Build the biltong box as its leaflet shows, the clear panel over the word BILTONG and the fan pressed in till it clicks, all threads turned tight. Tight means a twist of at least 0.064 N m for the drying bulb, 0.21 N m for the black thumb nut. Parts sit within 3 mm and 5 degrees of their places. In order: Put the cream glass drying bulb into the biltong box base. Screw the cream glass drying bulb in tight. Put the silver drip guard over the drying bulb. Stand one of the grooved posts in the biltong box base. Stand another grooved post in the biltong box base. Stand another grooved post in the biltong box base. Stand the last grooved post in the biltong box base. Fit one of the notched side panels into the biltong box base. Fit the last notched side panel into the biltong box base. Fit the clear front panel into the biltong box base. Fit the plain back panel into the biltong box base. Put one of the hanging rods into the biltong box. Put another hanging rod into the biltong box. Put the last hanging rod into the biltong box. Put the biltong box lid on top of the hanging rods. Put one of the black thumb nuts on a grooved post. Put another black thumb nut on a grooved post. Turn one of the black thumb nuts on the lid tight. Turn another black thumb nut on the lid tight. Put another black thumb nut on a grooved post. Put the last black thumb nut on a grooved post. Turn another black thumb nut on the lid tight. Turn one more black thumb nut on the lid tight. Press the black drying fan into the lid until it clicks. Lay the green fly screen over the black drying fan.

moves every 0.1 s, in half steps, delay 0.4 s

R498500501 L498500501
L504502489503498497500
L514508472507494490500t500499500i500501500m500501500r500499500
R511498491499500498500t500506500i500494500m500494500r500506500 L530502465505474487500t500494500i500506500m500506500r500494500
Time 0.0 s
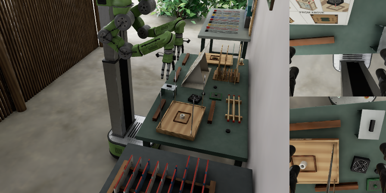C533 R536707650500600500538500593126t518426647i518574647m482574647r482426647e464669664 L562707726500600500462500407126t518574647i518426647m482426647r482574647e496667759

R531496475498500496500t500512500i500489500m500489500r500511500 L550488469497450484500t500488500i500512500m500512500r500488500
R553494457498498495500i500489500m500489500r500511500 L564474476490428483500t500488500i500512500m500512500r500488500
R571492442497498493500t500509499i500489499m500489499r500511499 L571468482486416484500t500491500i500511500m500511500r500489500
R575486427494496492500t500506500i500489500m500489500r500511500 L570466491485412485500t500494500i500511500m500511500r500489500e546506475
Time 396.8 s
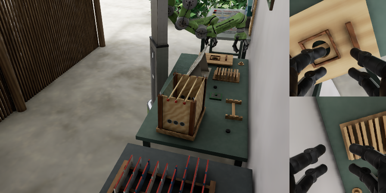C533 R690707736511598483418519555035t518474646i518526647m482526647r482474647e610670756 L652735838500600501422499563037t518526647i518474647m482474647r482526647e580683854

R509546603508490502500 L493508504500492500500
R507544600506490502500
R505546602505490504500 L498498499
R504546604505490504500
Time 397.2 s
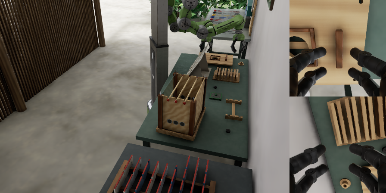C533 R693716757509599488414514550035t518474646i518526647m482526647r482474647e612673761 L643747841500600500405500533037t518526647i518474647m482474647r482526647e569689857

R502544603506490502500
R499546602508490502500
R497546601508490502500
R497544601508492502500
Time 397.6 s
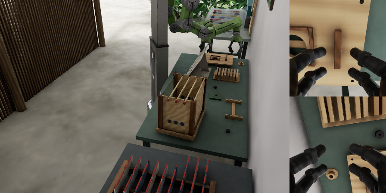C533 R695726778506599491411509544035t518474646i518526647m482526647r482474647e615675766 L643747841500600500405500531037t518526647i518474647m482474647r482526647e568690857

R494544603505492504500
R492542602505490504500
R490540595507490504500
R491532577
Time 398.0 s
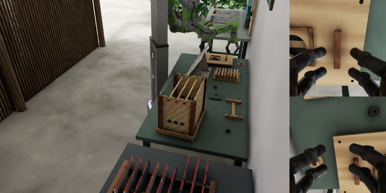C533 R695736799504600495408505538035t518474646i518526647m482526647r482474647e620677773 L643747841500600500405500531037t518526647i518474647m482474647r482526647e568690857

R495522553506496502500 L498500499
R496510526
R498502508
hold
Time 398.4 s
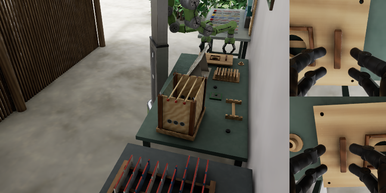C533 R693745820500600498405501533035t518474646i518526647m482526647r482474647e625675782 L643747841500600500405500531037t518526647i518474647m482474647r482526647e568690857

hold
hold
hold
R500498500 L501500498
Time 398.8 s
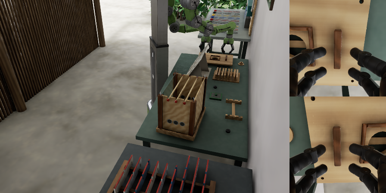C533 R692747825500600500405500531035t518474646i518526647m482526647r482474647e627674786 L643747841500600500405500531037t518526647i518474647m482474647r482526647e568690857

hold
R500498500
hold
hold
R498516499 L498518499
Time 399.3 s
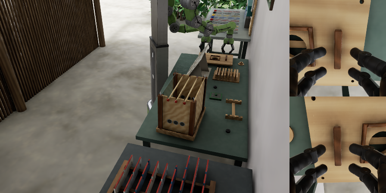C533 R693747825500600500405500531035t518474646i518526647m482526647r482474647e627674786 L643747841500600500405500531037t518526647i518474647m482474647r482526647e568690857

R498536499 L498536501
R498548499 L498548501
R498548499 L498548499
R498542499 L496544499
R496536499 L498536499
